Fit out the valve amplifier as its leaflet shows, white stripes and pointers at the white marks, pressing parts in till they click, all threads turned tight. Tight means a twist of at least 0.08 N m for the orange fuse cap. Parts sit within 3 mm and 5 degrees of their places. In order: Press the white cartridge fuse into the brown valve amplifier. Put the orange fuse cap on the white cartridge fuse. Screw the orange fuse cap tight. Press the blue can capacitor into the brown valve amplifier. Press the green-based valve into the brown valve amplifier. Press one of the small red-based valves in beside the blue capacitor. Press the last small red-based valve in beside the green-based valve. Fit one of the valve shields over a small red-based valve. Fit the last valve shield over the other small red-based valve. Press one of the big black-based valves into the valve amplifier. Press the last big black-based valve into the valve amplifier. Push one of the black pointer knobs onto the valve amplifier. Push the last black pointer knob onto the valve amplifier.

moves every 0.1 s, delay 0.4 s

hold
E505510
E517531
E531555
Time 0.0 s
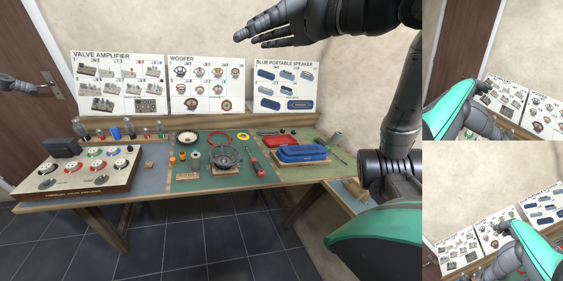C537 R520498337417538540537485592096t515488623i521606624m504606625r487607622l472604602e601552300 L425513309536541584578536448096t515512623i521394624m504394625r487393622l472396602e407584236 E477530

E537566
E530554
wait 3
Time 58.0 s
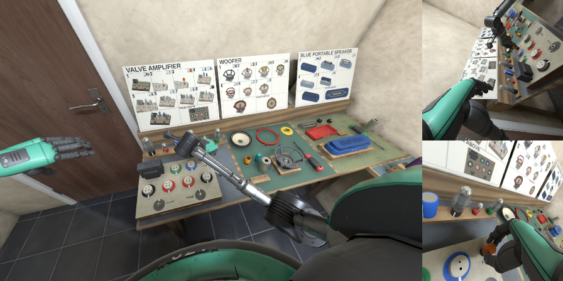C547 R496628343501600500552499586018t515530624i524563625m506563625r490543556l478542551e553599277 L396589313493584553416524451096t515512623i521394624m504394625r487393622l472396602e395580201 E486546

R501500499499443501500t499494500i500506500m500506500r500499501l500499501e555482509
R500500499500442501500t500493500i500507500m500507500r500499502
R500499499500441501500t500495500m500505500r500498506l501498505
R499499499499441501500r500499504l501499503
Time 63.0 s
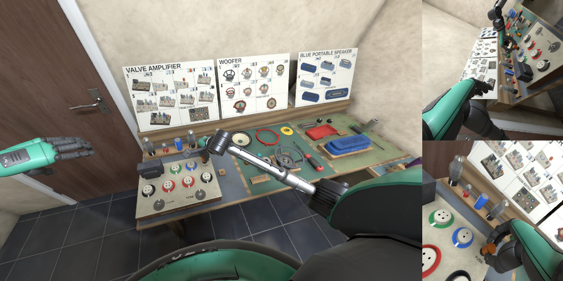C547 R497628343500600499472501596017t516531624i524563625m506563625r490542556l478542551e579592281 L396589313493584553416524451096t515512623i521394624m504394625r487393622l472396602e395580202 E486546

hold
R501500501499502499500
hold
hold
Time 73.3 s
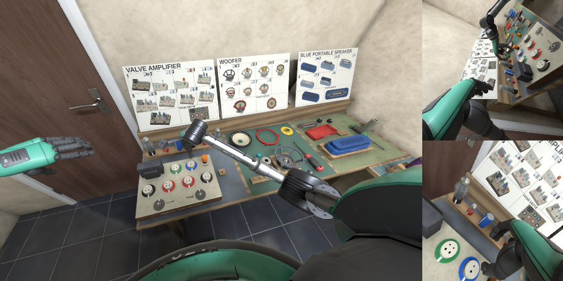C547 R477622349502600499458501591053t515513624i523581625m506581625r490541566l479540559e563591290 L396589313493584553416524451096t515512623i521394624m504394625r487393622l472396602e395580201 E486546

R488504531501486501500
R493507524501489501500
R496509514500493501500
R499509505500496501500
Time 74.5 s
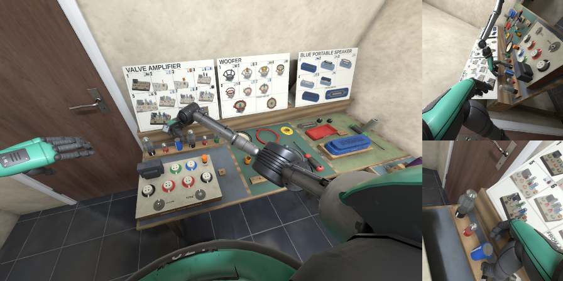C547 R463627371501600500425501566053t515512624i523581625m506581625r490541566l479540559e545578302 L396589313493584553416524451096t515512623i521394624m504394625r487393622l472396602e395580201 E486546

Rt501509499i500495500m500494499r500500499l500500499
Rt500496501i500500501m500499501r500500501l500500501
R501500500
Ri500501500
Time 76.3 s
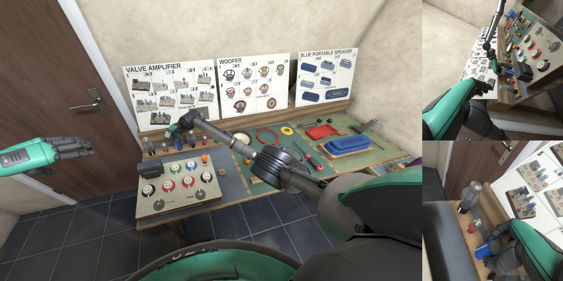C547 R463634371501600500425501566027t515525624i524567625m506567625r490541564l478539558e544579301 L396589313493584553416524451096t515512623i521394624m504394625r487393622l472396602e395580201 E486546

R509483485500488500500t502526491i498486496m500487495l500500498
R513484478500484500500t502524492i498487496m500488495r500501497l500501498
R516486474500483500500t502521494i498488497m500489496l500501498
R517485473499482500500t502520494m500490496l500501498
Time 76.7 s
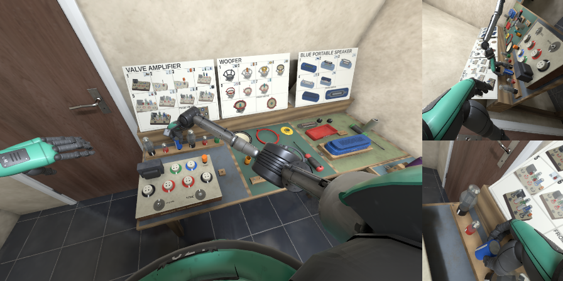C547 R463630371501600500424500565026t515525624i524567625m505567625r490540560l479540555e546578302 L396589313493584553416524451096t515512623i521394624m504394625r487393622l472396602e395580201 E486546

R517485473499482500500i498489497r499501499
R516484474499482499500t501519495l500501499
R516484473499482499500i499489497r500502499
R516484473499482500500t501521494i499488496
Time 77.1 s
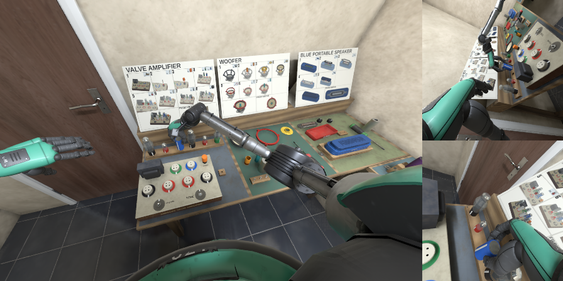C547 R467623363501600501413500549026t515525624i524567625m506567625r490541557l479541552e555580302 L396589313493584553416524451096t515512623i521394624m504394625r487393622l472396602e395580201 E486546

R516486474499483500500t502523493m500490496
R516488475499484500500
R514494477499485500500t502525492i498487496m500488495
R511501482499487500500t503527491i498486496m500487495
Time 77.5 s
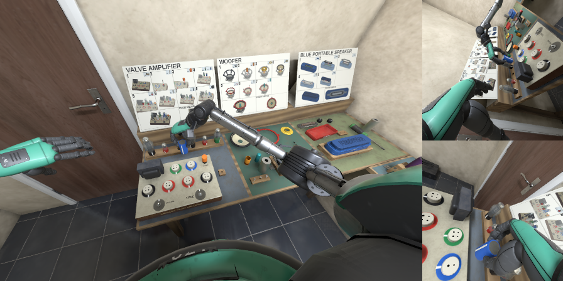C547 R474617352501600501403501525027t515525624i523567626m506567625r490542556l478542551e565580301 L396589313493584553416524451096t515512623i521394624m504394625r487393622l472396602e395580201 E486546

R507506488499491500500t503528491
R503507495
R501506498500498499500t503527491
Rt503526492m500488496
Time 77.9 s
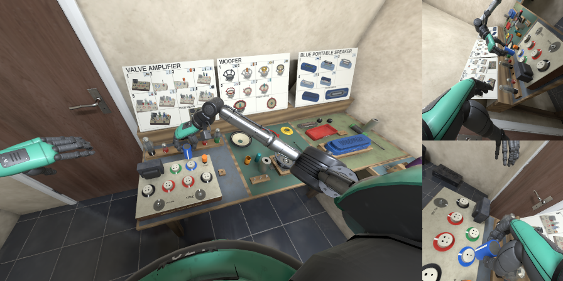C547 R480613341501600501400500503027t515525624i524567625m506567625r490543556l478542551e572580299 L396589313493584553416524451096t515512623i521394624m504394625r487393622l472396602e395580201 E486546

R500501500t503525493i498487497
Rt503524493m499489496
Rt502522494i498488497
R500500500499501501500t502518495i498490497m500491497
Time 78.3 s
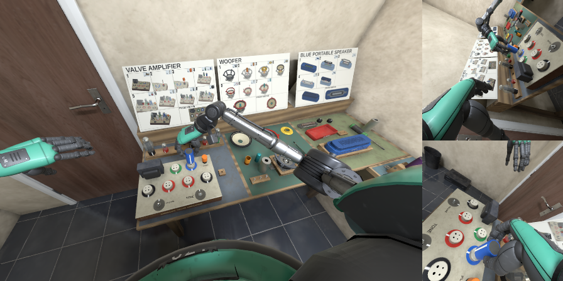C547 R482615338501600500400501494026t515525624i524566625m506567625r490543556l478542551e574580298 L396589313493584553416524451096t515512623i521394624m504394625r487393622l472396602e395580201 E486546

R499502500499502501500t502516496i498491497m500492497
R499503500t501514497i498492498m500493498
R499504500t501515496m500493497
R500505500t501518495i499490497m500492497
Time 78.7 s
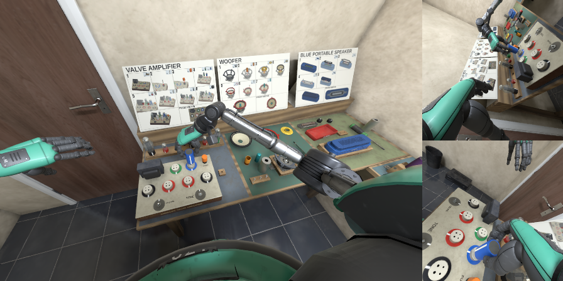C547 R482616338501600500400501494027t515525624i524567626m506567625r490543556l478542551e574580298 L396589313493584553416524451096t515512623i521394624m504394625r487393622l472396602e395580201 E486546

R500507500t502519495
R500507500t502521494i499489496m500490496
Rt502524493i498488497m500489496
Rt503527491i498487496m499488495
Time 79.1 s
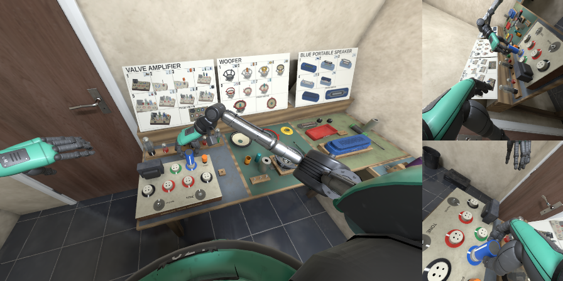C547 R481617338500600499400500495027t516524624i523567626m506567626r490543556l478542551e574581298 L396589313493584553416524451096t515512623i521394624m504394625r487393622l472396602e395580201 E486546

Rt503529491i498486496m499487495
Rt503528491
R500503500t505538484i497480493m500482492
R500506500t505540482i497479492m499481491
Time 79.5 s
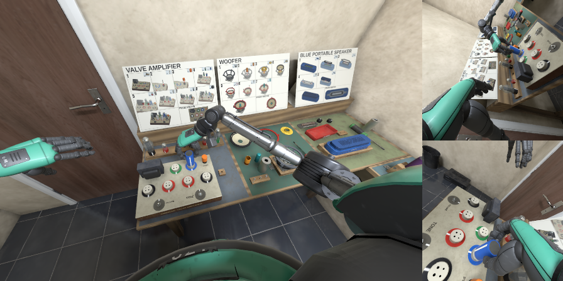C547 R481619339500600500400500495027t515524624i524566625m507566625r490543556l478542551e573582297 L396589313493584553416524451096t515512623i521394624m504394625r487393622l472396602e395580202 E486546

R500509500t505540482
R500511499i496478492m499480491
R500512499
R501512500
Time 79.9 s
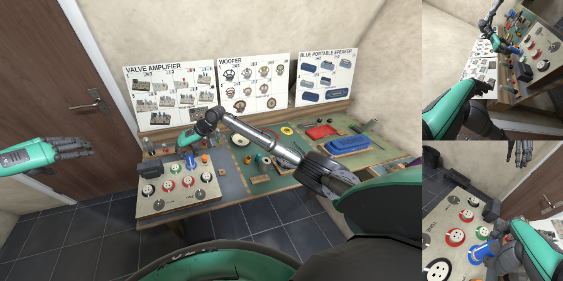C547 R481619339500600500400500495026t515525624i524566625m507566625r490543556l478542551e573582297 L396589313493584553416524451096t515512623i521394624m504394625r487393622l472396602e395580202 E486546

R500510501
R500510500
hold
hold
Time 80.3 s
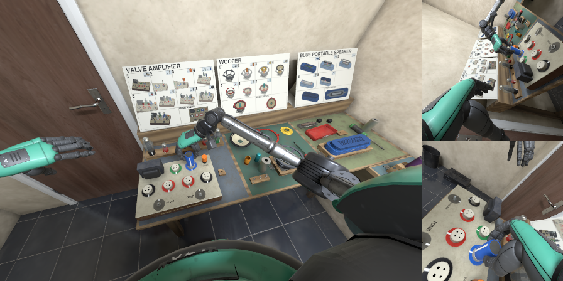C547 R481621339500600500400500495025t515525624i524566625m506566625r490543556l478542551e573582297 L396589313493584553416524451096t515512623i521394624m504394625r487393622l472396602e394580202 E486546

R500505500t503532488i498484495m499485494
R500501500t501511498i499495499m500495499
R500501500t500499500i500501500m501500500
Rt500499500i500501500m501501500
Rt500499500i500502500m500502500
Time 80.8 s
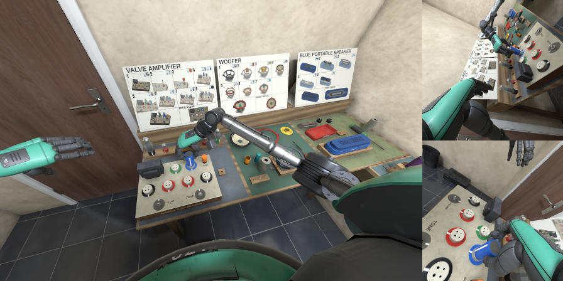C547 R481621339500600500400500495025t515525624i524566625m506566625r490543556l478542551e573582297 L396589313493584553416524451096t515512623i521394624m504394625r487393622l472396602e394580202 E486546

Rt500499500i500502500m500502500
Rt500496500i500506500m500506500r500499501l500499501
Rt500491500i500510500m500510500r500499502
Rt500494500i500508500r500498506l501498505
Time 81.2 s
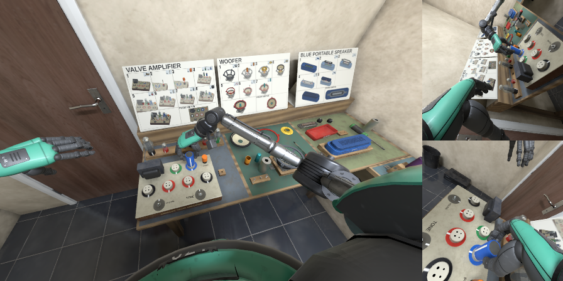C547 R481620338500600499400500495030t515522624i524568625m506567625r490543556l478542551e574582297 L396589313493584553416524451096t515512623i521394624m504394625r487393622l472396602e395580201 E486546

Rr500499504l501499503
R500499500m500501500r500499507l501499505
R500493500t500495500i500505500m500505500l500499504
R501485501r500499503l500499504
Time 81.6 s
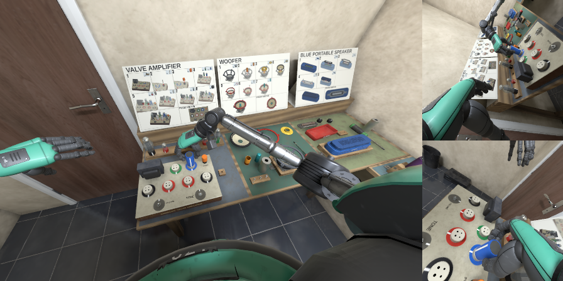C547 R481621338500600499400500495041t515518624i524574625m506574625r490542557l478541552e573582297 L396589313493584553416524451096t515512623i521394624m504394625r487393622l472396602e395580201 E486546

R505480507500501500500r500500501l500500502
R510478514500502500500t500499500
R518485527500503500500
R527495538500504500500
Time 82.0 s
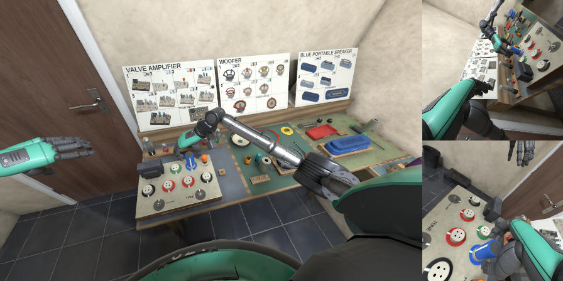C547 R481620338500600499400500495051t515514624i524580625m506579625r490541565l479539558e573582297 L396589313493584553416524451096t515512623i521394624m504394625r487393622l472396602e395580201 E486546

R531502545499504500500
R532505546500504500500
R532505546500504499500
R532505545500505499500
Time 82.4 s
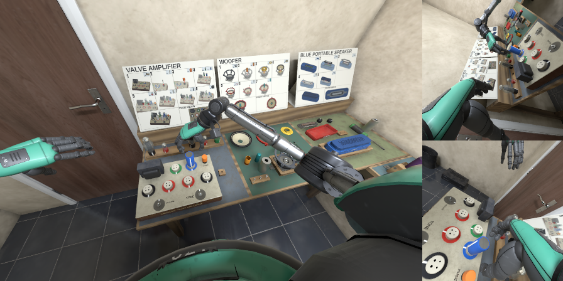C547 R485612344500600500400500498057t515510624i524583625m506583625r490540566l479539560e575579299 L396589313493584553416524451096t515512623i521394624m504394625r487393622l472396602e395580201 E486546

R530504543501505500500
R528504540501504500500
R524506534501503500500
R519507527501503499500
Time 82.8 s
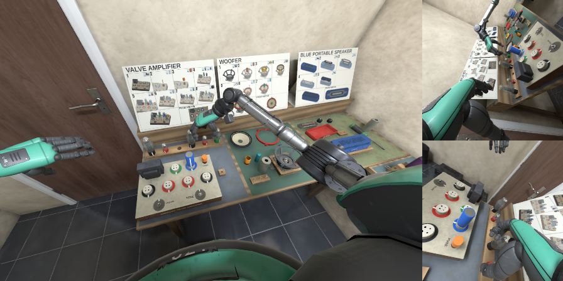C547 R499614363501600499400501504057t515510624i524583625m506583625r490540566l479539560e575575302 L396589313493584553416524451096t515512623i521394624m504394625r487393622l472396602e395580201 E486546

R511509517501502499500
R505509508
R501507502
hold
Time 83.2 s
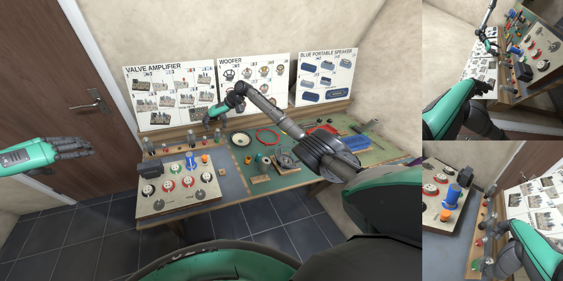C547 R511616379500600499400500510057t515510624i524583625m506583625r490540566l479539560e571570307 L396589313493584553416524451096t515512623i521394624m504394625r487393622l472396602e395580201 E486546

hold
hold
R500511500t500502500i500498500m500498500
R499521500t500504500
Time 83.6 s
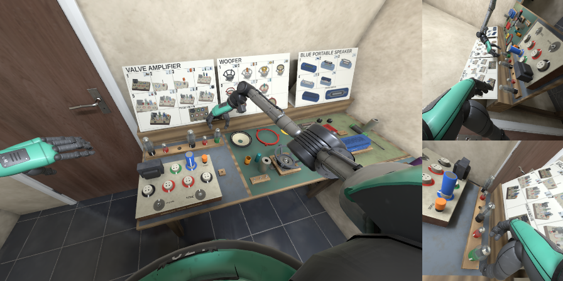C547 R514619384501600499401501511057t515510624i524583625m506583625r490540566l479539560e569568308 L396589313493584553416524451096t515512623i521394624m504394625r487393622l472396602e395580201 E486546

R498527500t501518498i499492499m500492498r500500499l500500498
R499525500t500501500i500499500m500499500r500500501l501500500
R500519500t501514498i499491499m500492499r500500499l500500499
R500511500t500494501i500501501m500501501r500500501l500500501
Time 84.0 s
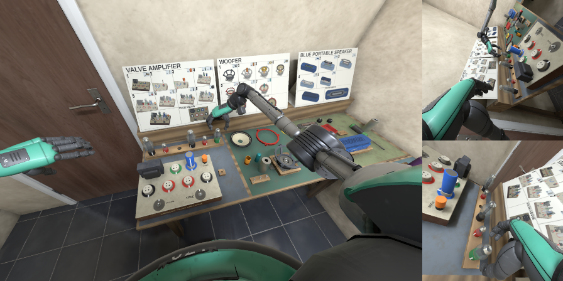C547 R514623384501600499401501511056t515511624i524582625m506582625r490540566l479539560e568569308 L396589313493584553416524451096t515512623i521394624m504394625r487393622l472396602e395580201 E486546

R499505500
Rt500491501
Rt500497500i500501500
hold
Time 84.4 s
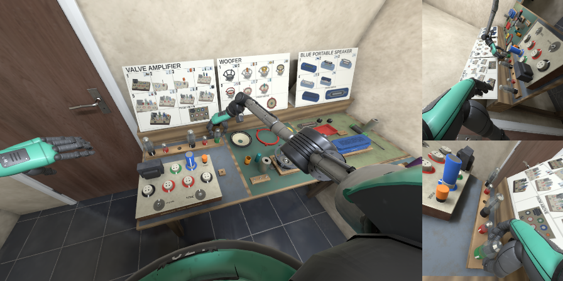C547 R514632384501600499401501511037t515523623i523575625m506575624r491540565l479539559e565571308 L396589313493584553416524451096t515512623i521394624m504394625r487393622l472396602e395580201 E486546

Rt500504500i500496500m500497500
R501499500t500506500i500494500m500492500
Ri500494500m500495500
R501500500t500505500i500493500m500495500
Rt500504500m500496500
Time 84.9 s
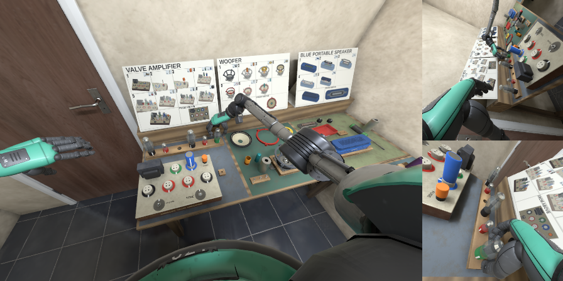C547 R513632384501600500401501511048t515515624i523578626m506578625r491540566l479539560e564571308 L396589313493584553416524451096t515512623i521394624m504394625r487393622l472396602e395580201 E486546

Rt500501500i500498500m500499500
Rt501512497i499493498m500496498r500500498l500500499
Rt502523493i499488496m500491496r500500497l501500497
R501498500t503530490i498484495m499487495
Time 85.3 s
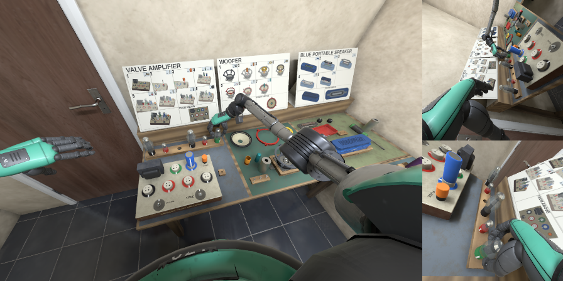C547 R514632384501600500401501511035t515521625i524571626m506571625r491540566l479539560e564571308 L396589313493584553416524451096t515512623i521394624m504394625r487393622l472396602e395580201 E486546

R500491500t502528491r500500497l501501497
R500483499500501501500t502528491i498483495m500487495r499500497
R498473498500504501500l500500498e517497499
R496465495500508500500m500487496r500500497l500500498
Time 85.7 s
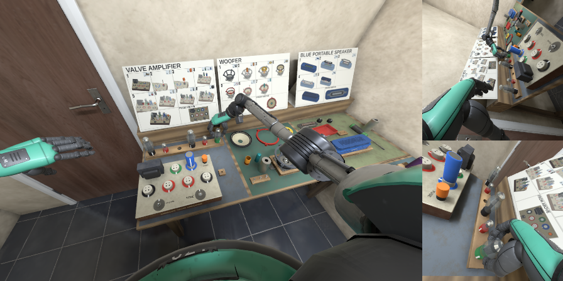C547 R514633384501600500401501511032t516523624i524570625m506570625r491540564l479539558e564571307 L396589313493584553416524451096t515512623i521394624m504394625r487393622l472396602e395580201 E486546

R488460487500512500500
R479462477500514500500i497484496r500501497l500501498
R471470468499514500500
R466477464499515500500t502526492i498485496m500488496r500501498l500501498
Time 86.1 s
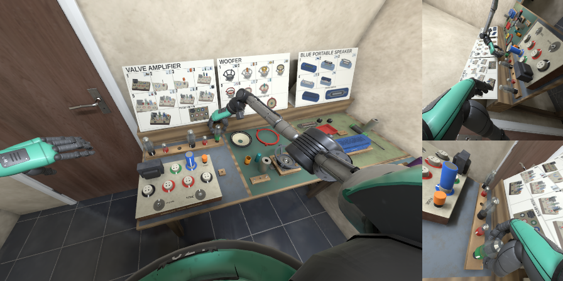C547 R513624383501600500401501515031t515523624i525570625m506570624r490540561l479540555e568570307 L396589313493584553416524451096t515512623i521394624m504394625r487393622l472396602e395580201 E486546

R463482461499515501500t502525493r500501498
R463482461500515501500t502524493m500489496l500501499
R464481462500514500500t502523493i498486496r499501499
R464481462499514500500t502522494m499490497r499501499
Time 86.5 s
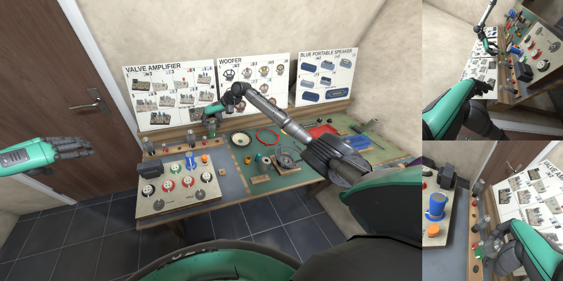C547 R504610374501600500406501534031t515523624i524570626m506570625r490541558l478541552e577572304 L396589313493584553416524451096t515512623i521394624m504394625r487393622l472396602e395580201 E486546

R463481462499515500500i498487497
R463483461499515500500t502523494r500501500
R463488461500515500500
R464498462500515500500
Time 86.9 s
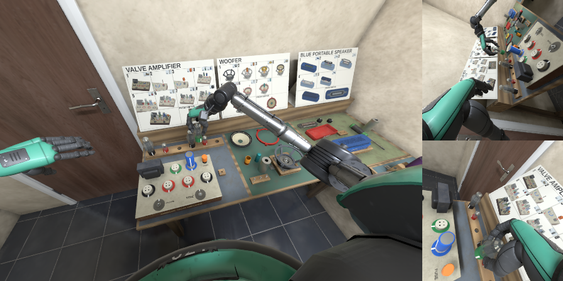C547 R487602356501600500417500555032t515523624i524570625m506570625r490542556l478542551e576575301 L396589313493584553416524451096t515512623i521394624m504394625r487393622l472396602e395580201 E486546

R471515469500514500500
R479530478499512500500
R489534488499510500500
R495531495500509500500t502522494
